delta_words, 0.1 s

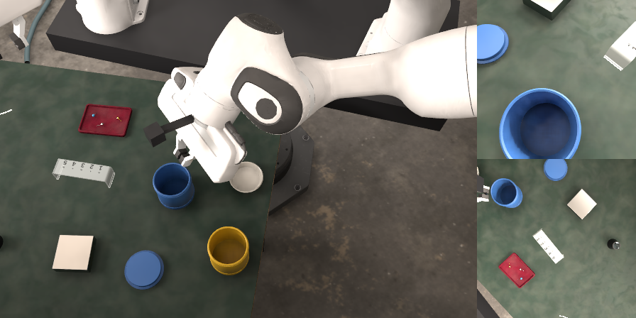R -338 468 400, 9 99 -14, -76 -2 -65, 80. L -120 746 404, -49 81 -33, -56 0 83, 5. Camera 841, -3 88 47, 100 3 0

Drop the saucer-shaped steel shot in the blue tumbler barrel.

R right 0 L left 15 up 3 near 23 tipnear 1 ccw 1 tipleft 1 close 4
